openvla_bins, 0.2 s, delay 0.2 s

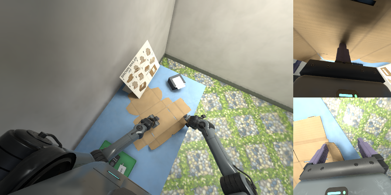R 349 199 911, 22 20 95, 58 76 -29, 94. L 93 185 950, 45 1 89, -57 -77 29, 0. Base. Camera 1773, 0 -36 -93

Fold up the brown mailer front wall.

121 132 127 123 125 139 254 128 128 128 128 128 128 1 128 128 128
